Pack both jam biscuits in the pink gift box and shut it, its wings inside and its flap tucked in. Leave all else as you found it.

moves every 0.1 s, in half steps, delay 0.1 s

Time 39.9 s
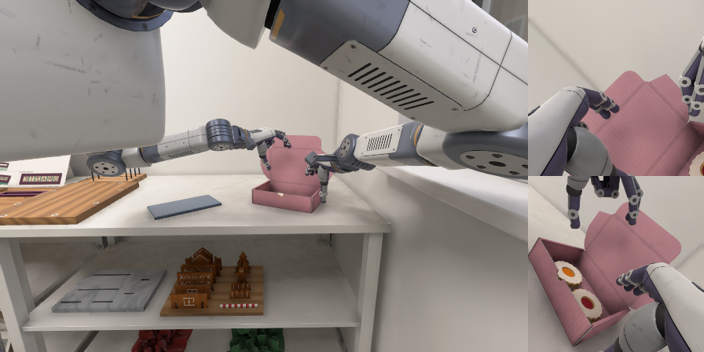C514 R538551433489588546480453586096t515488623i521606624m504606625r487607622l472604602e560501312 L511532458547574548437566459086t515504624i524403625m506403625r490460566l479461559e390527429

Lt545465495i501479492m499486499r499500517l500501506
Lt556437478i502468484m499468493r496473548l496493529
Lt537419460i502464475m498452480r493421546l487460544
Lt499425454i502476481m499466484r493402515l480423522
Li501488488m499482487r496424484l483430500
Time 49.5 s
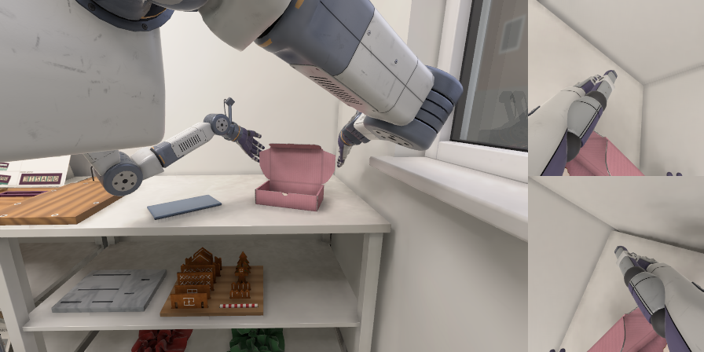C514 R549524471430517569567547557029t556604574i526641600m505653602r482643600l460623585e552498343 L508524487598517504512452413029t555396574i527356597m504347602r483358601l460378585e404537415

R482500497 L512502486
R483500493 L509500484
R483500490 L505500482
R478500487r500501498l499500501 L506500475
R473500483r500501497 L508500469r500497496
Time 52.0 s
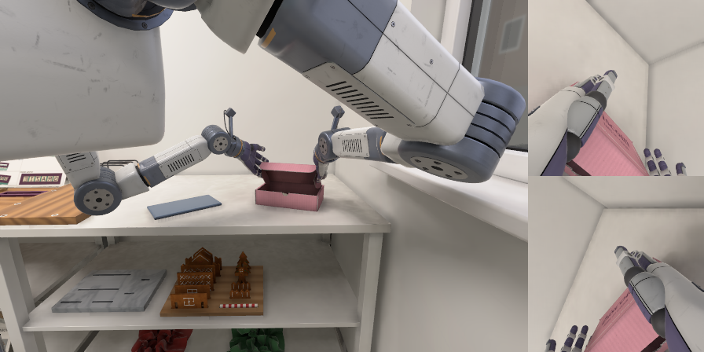C514 R529534453431516570568547556030t556604574i526643597m505653602r480646593l460623585e555505324 L511534460598516506513452413029t555396574i527356597m504347602r480353593l460377585e398544400

R492510497495488487500r500497505 L505510493507512515500r500504505
R491514496493482478500r501497505e519452518 L507514490509516521500r501504505l500501502
R489514495493480475500r501496505e519450518 L508516489510518524500r501504506l499500500
R489514495491480474500r501496505e515456520 L509514487508518523500
R487514494490482476500r502495506l499502497e511462520 L508516486510518524500r500506507e494482540
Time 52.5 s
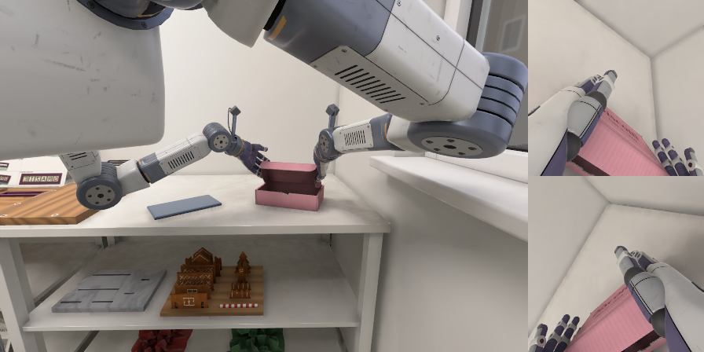C514 R527537452427531561568539562030t556604574i526643597m505653602r481647594l461620589e559496328 L511537458595532497511461409029t555396574i527356597m504347602r482352594l460378586e396541407

R486514495493482475500r501494507 L509514487511518523500r500505506e497480539
R486514495493480475500r502494507 L509516487509520521500r500506507
R489512492493478475500r502494508 L508516486510522524500l501500499
R493506485493476475500r502493508 L505518486512524525500
R498502479493476475500r503495506 L502520487512526525500r502507509
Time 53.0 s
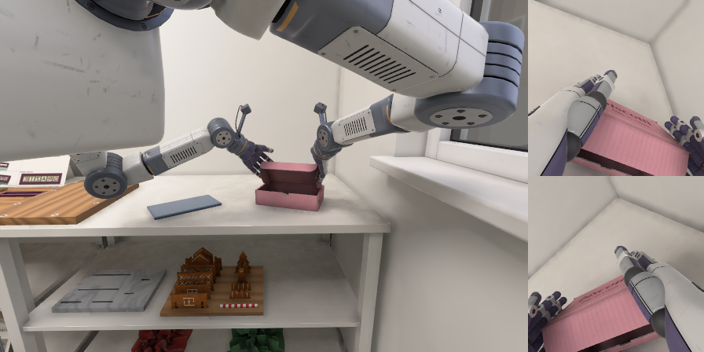C514 R525541449428552547566528570030t556604574i526643597m505654602r480647594l460620589e561488331 L512541454584553489504473404029t555396574i527356597m504347602r480351592l460378585e396536416

R500500476494474474500r504493508 L502520487510526527500r503508509l500499500
R500498476494474474500 L502520487510528527500r503509510l500500501
R501496474497474473500r506494508 L499522487512528528500r503509510l500500501
R501496467497472473500r507494508 L498522489513528526500
R506492457498472474500r507494507 L496522492513530524500r504508509
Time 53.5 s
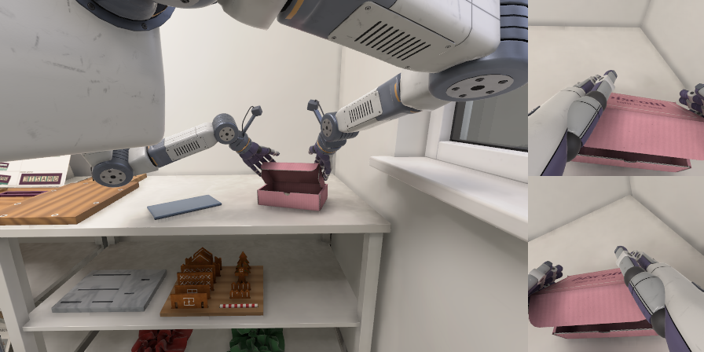C514 R527542443434568532558519579030t556604574i526643597m505654602r478645597l460620589e563481330 L511546452568571482492483402029t555396574i527356597m504347602r481355596l460377585e397532423

R509488453500472476500r508494507e514466473 L493522495512532521500l500500499
R509488450501470474500r508494506 L491524496512534521500m500500499
R507488449501470474500r508496504 L491522496512534521500r504505505l500500499
R505490447503472475500r507498502 L490522497514532522500m500499499r504505505
R504492446504472473500r506499500 L489522502515532520500e495472528
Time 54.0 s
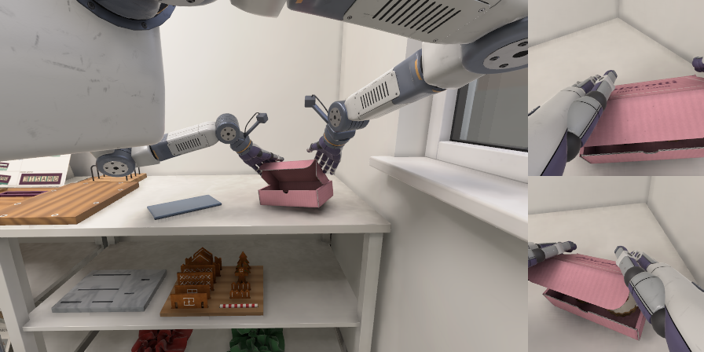C514 R530540428448584517541507591030t556604574i526643597m505654602r484639604l460620589e567473320 L507552450545587477467492406029t555396574i527356597m504347601r483360603l460377585e396525430

R503496443504472473500r499504496 L486522512514532518500m500500501r500497497
R498498444503474475500r495506494 L485522521517534514500t499500500r498494493
R495498448505476476500r495506494 L485522524516532512500r497493493
R486504454505474476500 L486524527516534512500
R473512462505474476500 L489524529515534510500t502500501
